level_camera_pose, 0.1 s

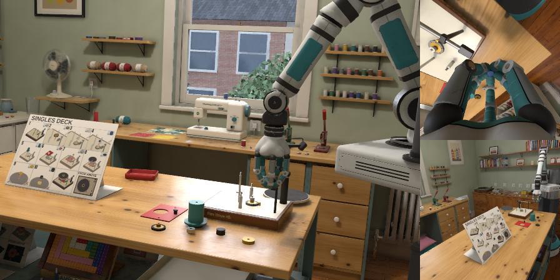R 203 373 1402, 0 100 1, -65 0 -76, 9, tips 0 -13 146, 13 -5 147, 8 10 146, -6 10 145, -11 -4 145. Base. Camera 538, 1 17 98, 100 -5 0
R551593600500600501435500424009t500500500i500500500m500500500r500500500l500500500 B500500500

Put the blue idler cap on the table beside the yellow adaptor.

R553600589500600500436500424012t501521486i469511474m485473477r515477480l524509482
